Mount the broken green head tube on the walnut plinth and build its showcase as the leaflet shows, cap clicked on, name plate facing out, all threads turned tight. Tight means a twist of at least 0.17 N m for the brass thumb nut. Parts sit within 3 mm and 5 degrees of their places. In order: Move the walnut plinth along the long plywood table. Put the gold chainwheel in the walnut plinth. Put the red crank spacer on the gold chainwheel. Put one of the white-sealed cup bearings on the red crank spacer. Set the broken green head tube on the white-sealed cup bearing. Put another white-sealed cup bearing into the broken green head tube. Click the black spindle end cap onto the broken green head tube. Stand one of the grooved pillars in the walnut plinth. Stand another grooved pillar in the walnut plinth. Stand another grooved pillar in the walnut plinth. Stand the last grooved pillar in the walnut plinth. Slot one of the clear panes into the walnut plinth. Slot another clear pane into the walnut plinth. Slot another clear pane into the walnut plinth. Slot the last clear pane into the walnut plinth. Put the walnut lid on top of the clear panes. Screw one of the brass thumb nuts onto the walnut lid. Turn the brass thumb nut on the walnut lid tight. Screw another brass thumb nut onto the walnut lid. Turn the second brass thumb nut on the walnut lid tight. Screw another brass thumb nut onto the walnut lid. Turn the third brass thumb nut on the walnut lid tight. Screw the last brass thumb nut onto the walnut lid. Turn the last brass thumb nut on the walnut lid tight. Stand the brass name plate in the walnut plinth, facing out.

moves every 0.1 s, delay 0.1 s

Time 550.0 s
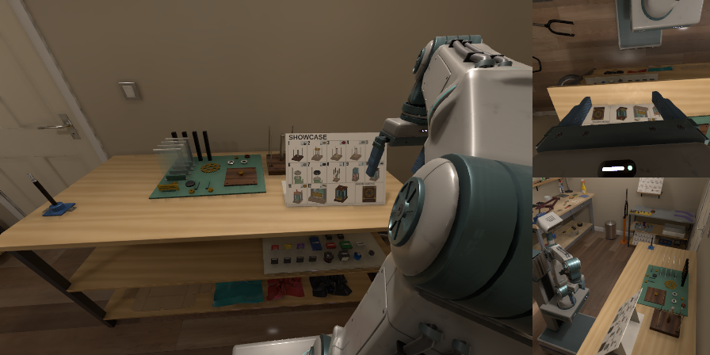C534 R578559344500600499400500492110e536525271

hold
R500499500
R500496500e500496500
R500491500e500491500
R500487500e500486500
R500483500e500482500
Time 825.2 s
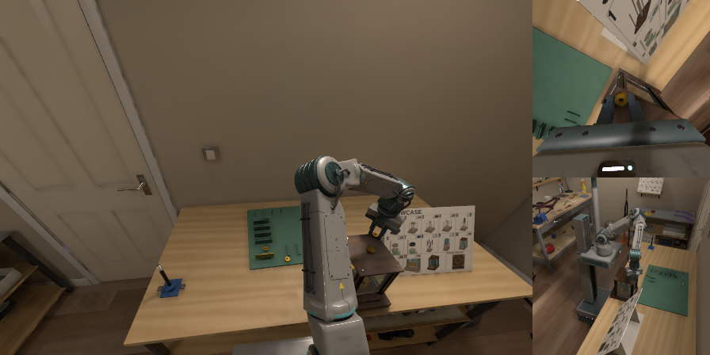C534 R609650368500600499548499413024e529563343

R501500500500514499500
hold
hold
R501500500500499500510
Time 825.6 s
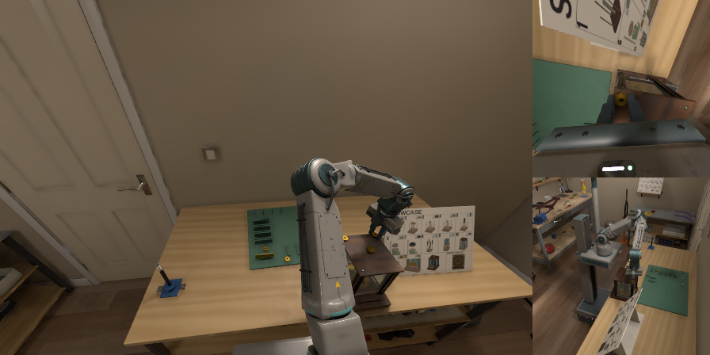C534 R609650368501600499537499407024e529564344

R501500500500499500508
hold
hold
R499500500500496500500
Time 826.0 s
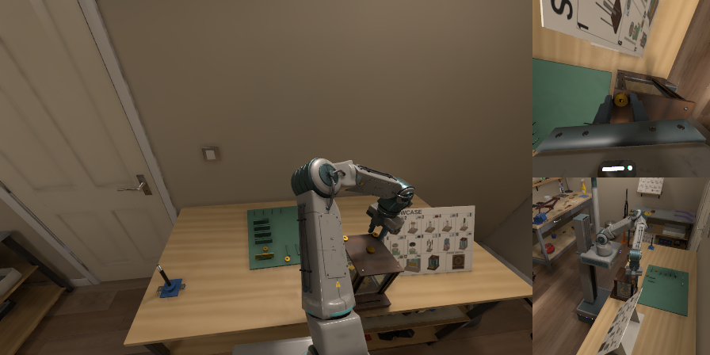C534 R610650368501600499538499407032e529564343

R500500500500476500500
R500500500500454500500
R500500499500441500500
R500500500500439500500e512484487
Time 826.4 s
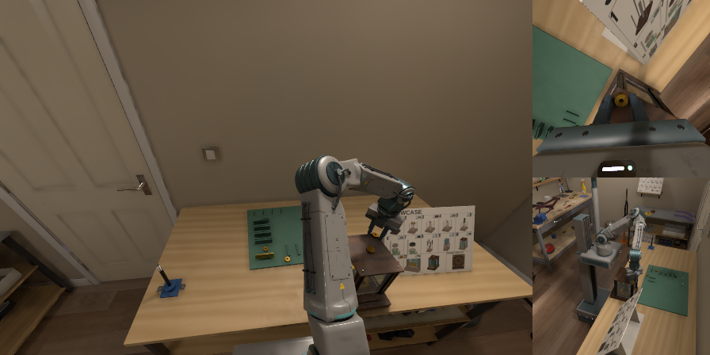C534 R609650368501600499581499441032e532559339

R500500500499439500500
R499500500499439500500
R500499500500439500500
R500499499500439501500
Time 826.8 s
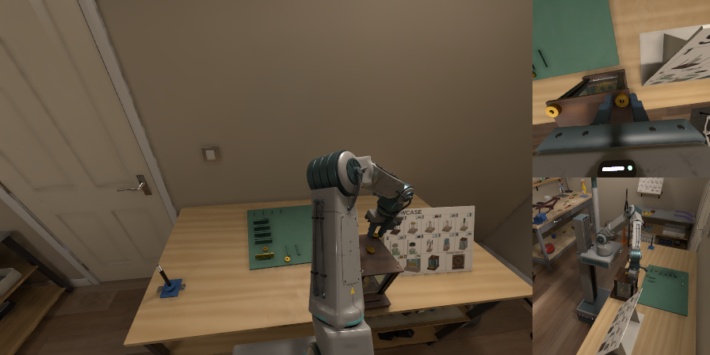C534 R610650368501600499597499525032e538553334

R500500500500439501500
R500500500500439500500
R500500500500439500500
R499500500500439500500
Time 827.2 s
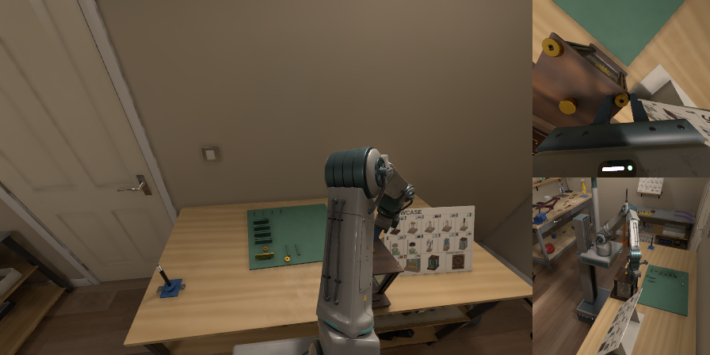C534 R610650368501600499543500590032e544548327

R500500500500439500500
R500499500499439500500
R500499500499439500500
R500500500500439500500
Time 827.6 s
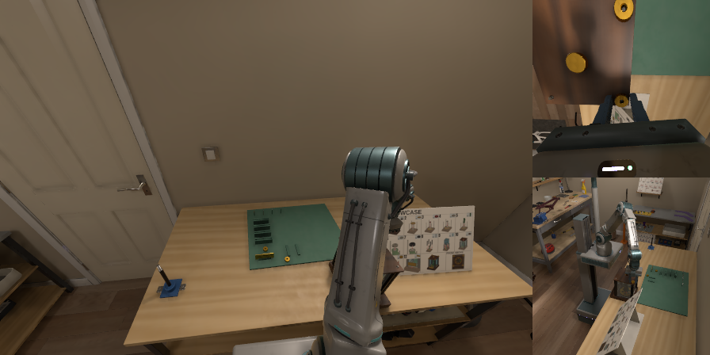C534 R610650368501600499457501590032e551545322

R500500500500439501500
R500500500499439501500
R500500500499439500500
R500500500500439500500e510498491
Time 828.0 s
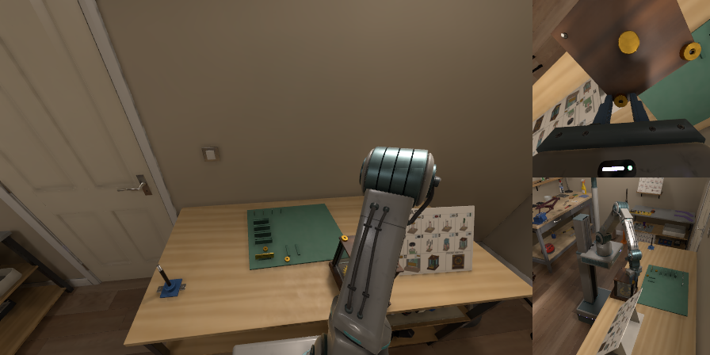C534 R610650368501600499403501524032e557543317

R500499499500439500500
R499500500500439500500
R500500500500439500500
R500500500500439501500
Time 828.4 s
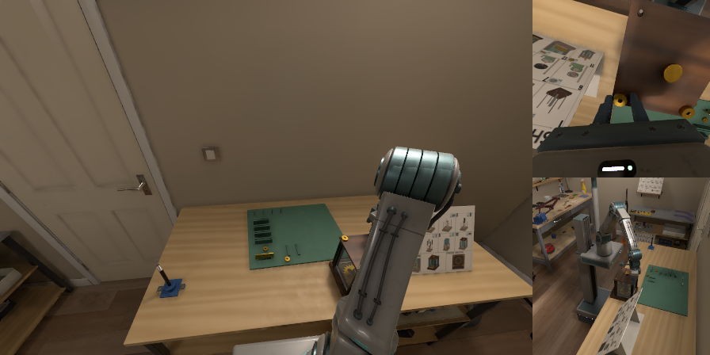C534 R609650368501600499419500441032e561542313

R500500500499439501500
R500500500500439500500
R500500500500439500500
R500500499500442500500
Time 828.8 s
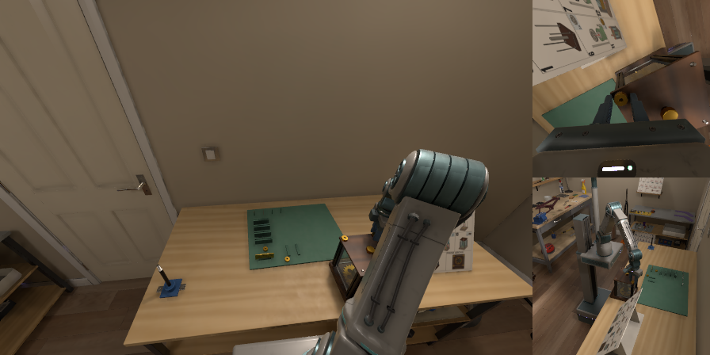C534 R610650368501600499494499400032e567542309

R500500500500459500500
R500500500500477500481
R500500500500491500500
hold
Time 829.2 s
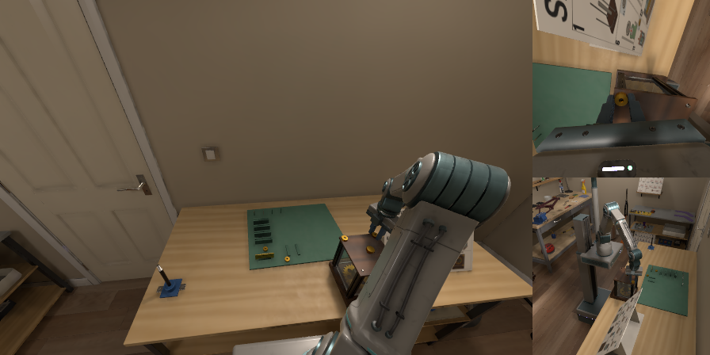C534 R610650368501600499535499406024e569542307

hold
R499500500500504500500
R499500500500525500500
R499500500500547500500
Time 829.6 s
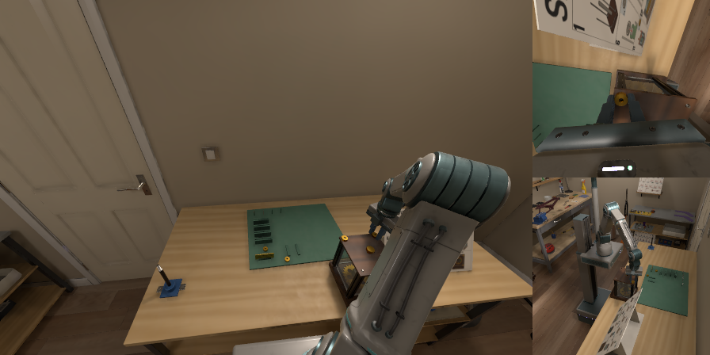C534 R609650369501600499522499402024e568542308

R499500500500559500500
R499500499500561500500
R500500499500562500500
R499500499500562500500
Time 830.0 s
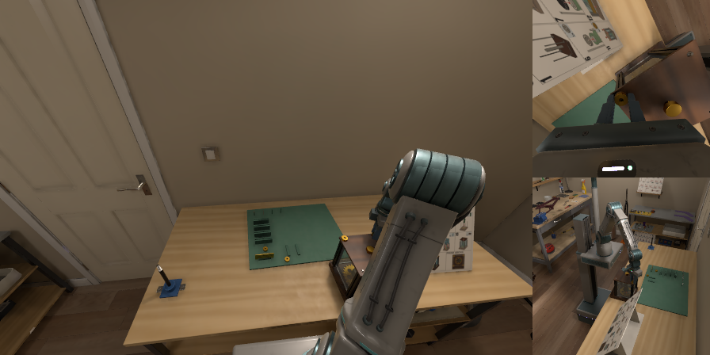C534 R610650369500600499441499420024e564542311

R499500499500562499500
R499500498500562499500e483501512
R499500498500562500500
R499500498500562500500
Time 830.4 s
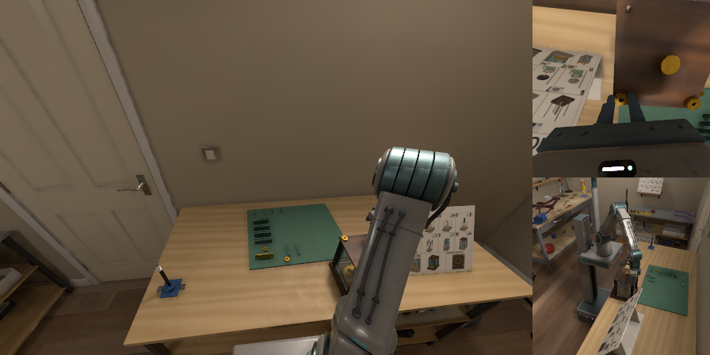C534 R610650369501600500400501495024e558543316

R498500498500562500500
R498500498500562500500
R498500498500562500500
R498500498500562500500
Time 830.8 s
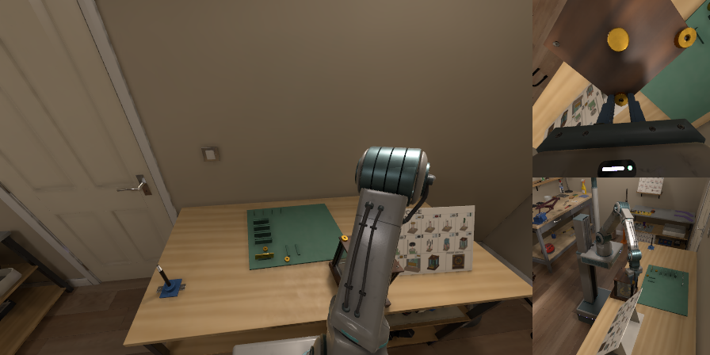C534 R610650369501600500433501575024e552544320

R498500498500562501500
R498500499500562501500
R498500499500562501500
R498500499500562500500
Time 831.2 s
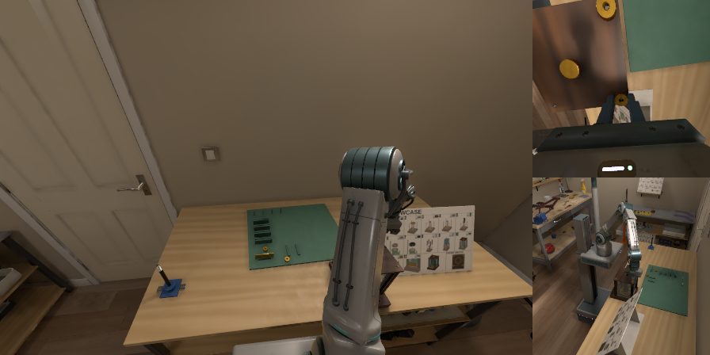C534 R610650368501600500516500599024e546546325

R498500499500562500500e482511516
R498500500500562500500
R498500500500562500500
R498500500500561500500
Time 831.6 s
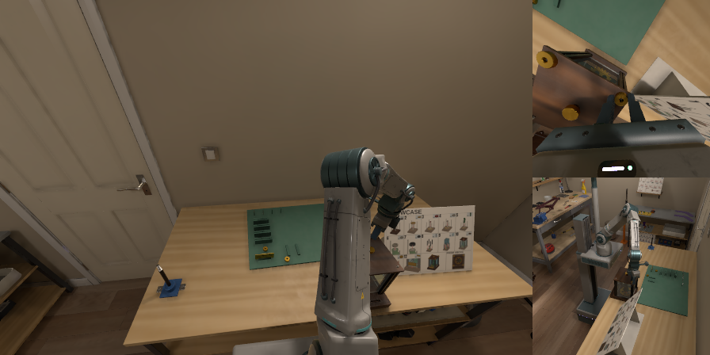C534 R610650368501600499587500550024e540551332

R498500500500561500500
R499500500501558500500
R499500500501538500500
hold
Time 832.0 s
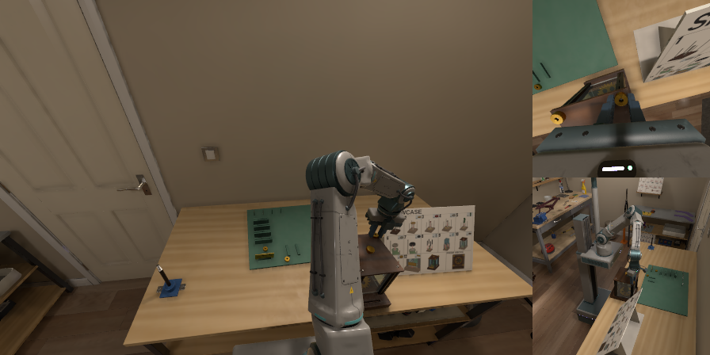C534 R610650368501600499597499478024e535555336

R499500500500503500500
hold
hold
R499500501500501500510
hold
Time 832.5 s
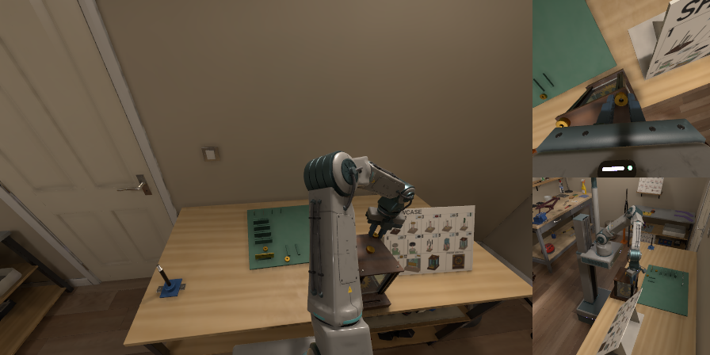C534 R609650368501600499597499475034e534556337

R500500500
hold
R500498499500499500500
R499489500500498500500
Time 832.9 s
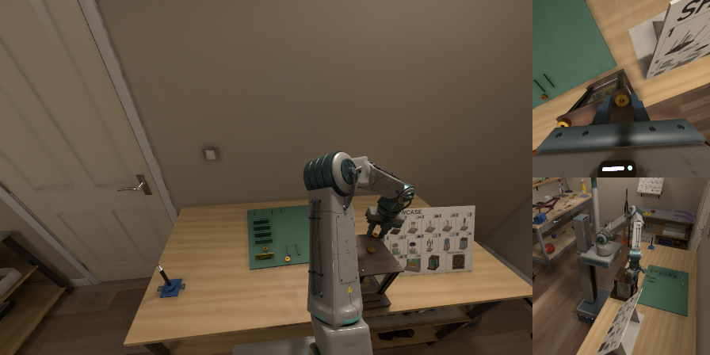C534 R609650368501600499597499475034e534555337

R496477501500495500500
R483468505500484500500
R466465508500473500500
R453475511500467500500e474479475
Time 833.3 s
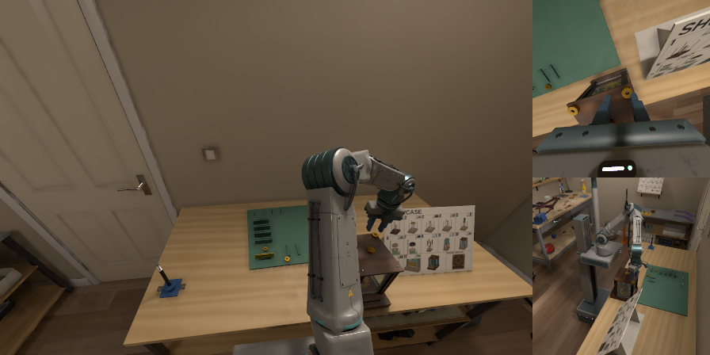C534 R602638370501600500600499496034e530548329

R449487512499466500500e475483478
R449499513499466500500
R451505511500465500500
R453512508500465501500
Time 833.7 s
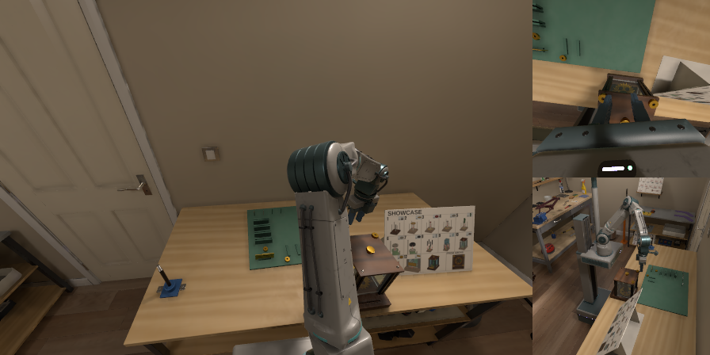C534 R582636375501600500589499545034e521542321

R456517506500466501500
R459522504500466500500
R461525502500466500500
R463528501500466500500
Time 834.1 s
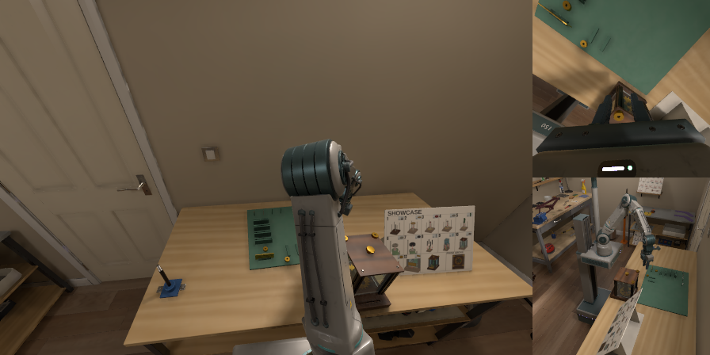C534 R564645378501600500557499582034e518541317

R466531500500466500500
R467533499500466500500
R468534498500466501500
R469536497500465501500
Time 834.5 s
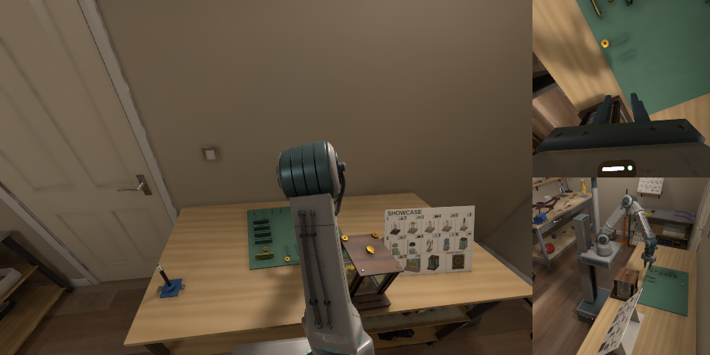C534 R550658377501600500511500599034e517542319

R470538497500465500500
R470540496500466500500
R468541496500466500500
R466544496500466501500
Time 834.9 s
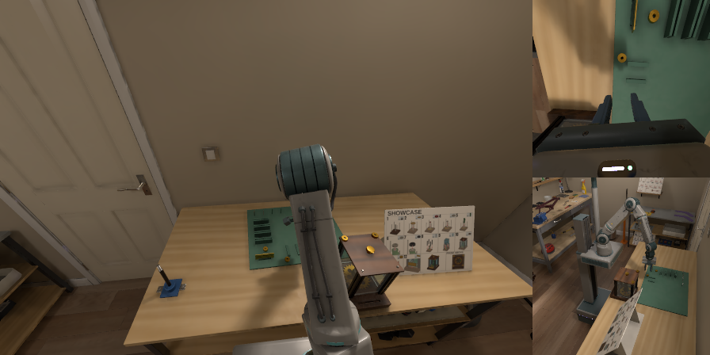C534 R537675376501600500461500592034e516547326

R466544496500467501500
R472537496500475500500
R480526497501483500500
R489514498501491500500
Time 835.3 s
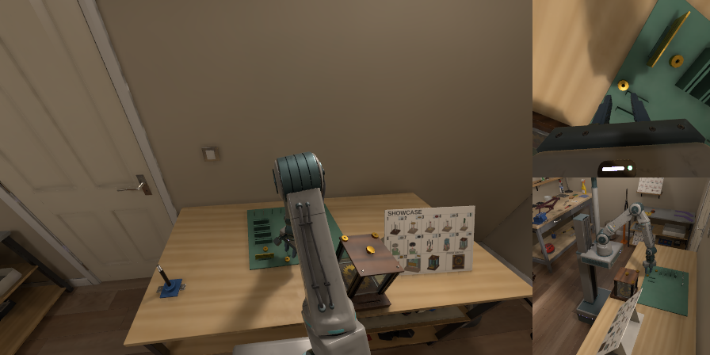C534 R525691375500600500430500571034e515555333

R497506499
hold
R500500500
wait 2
R500512500
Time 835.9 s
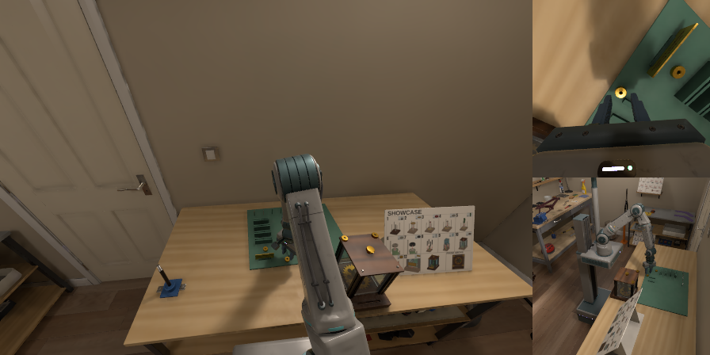C534 R524692375500600500428500569034e514555334

R500522499
R500521499
R500511500
hold
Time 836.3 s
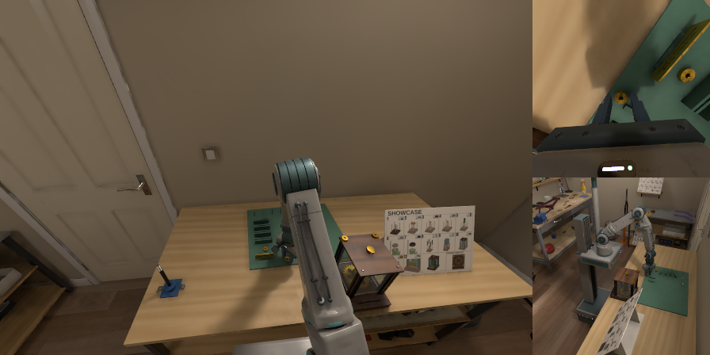C534 R524699374500600500428500569034e515560339

hold
hold
R500500500500500500479
hold
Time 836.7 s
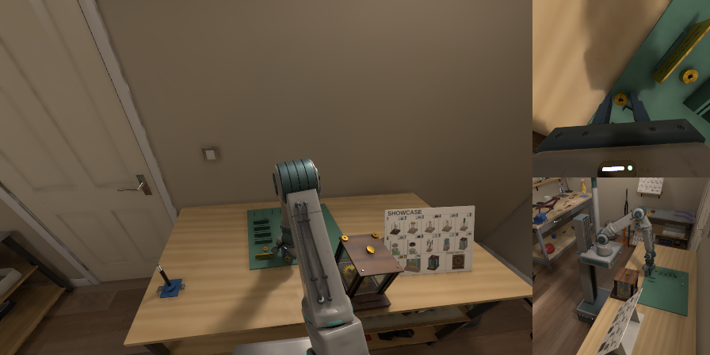C534 R524700375500600500428500569034e515560339

hold
hold
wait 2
R505489496500494500500
R511478492500487500500
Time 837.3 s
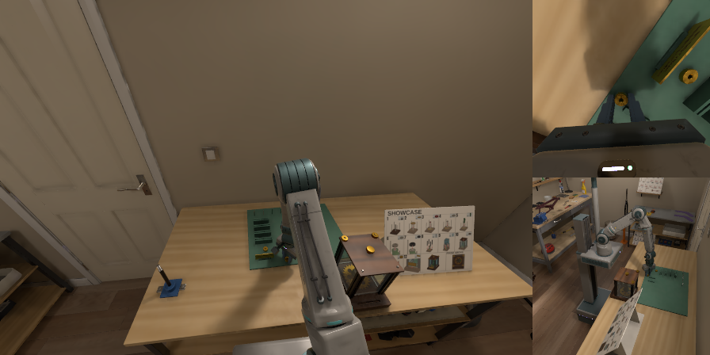C534 R524700374500600500428500569024e516559338

R518471486500477500500
R523472482499469500500
R525474481499464500500
R523475482500463500500
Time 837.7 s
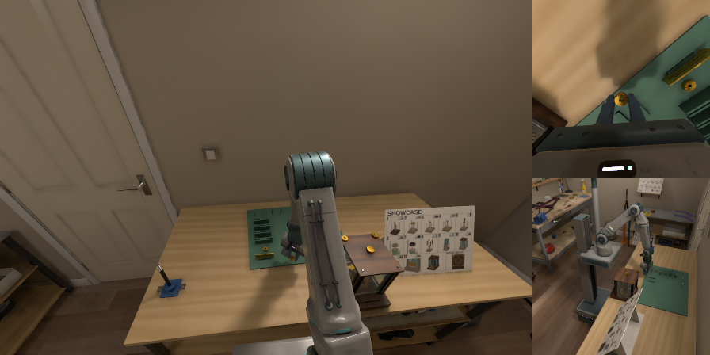C534 R532688368500600500408500539024e526549329

R522476482500463500500
R521477483500464500500
R521478484500464500500
R520478485500463499500
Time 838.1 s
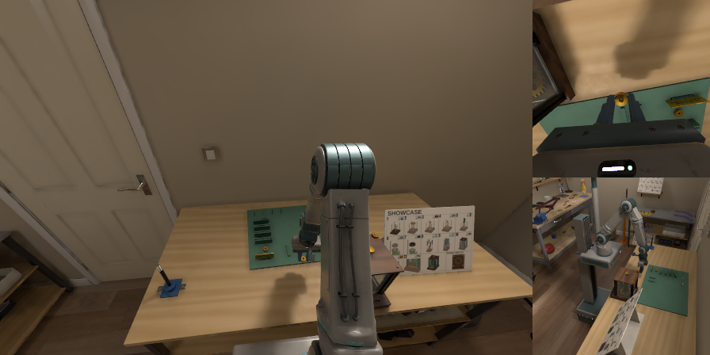C534 R541678361500600501401500486024e537541319

R519479485499463499500
R519479485499463500500
R520480485500464500500
R520479485500464500500
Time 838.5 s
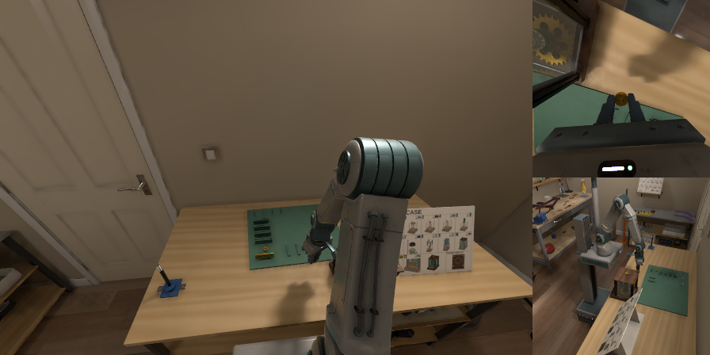C534 R549669355500600500422500438024e544535307

R519479485500463500500
R519479485500463500500
R520479485500463500500
R519479485500463500500
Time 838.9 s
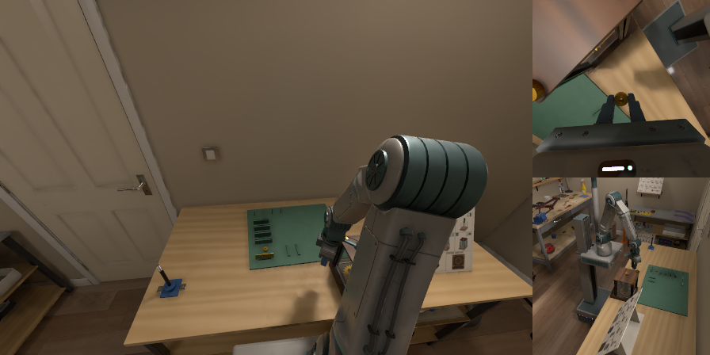C534 R557661348500600500464500407024e547531295

R520479484500463500500
R521479484499463500500
R522478483499463500500
R523477483500463500500
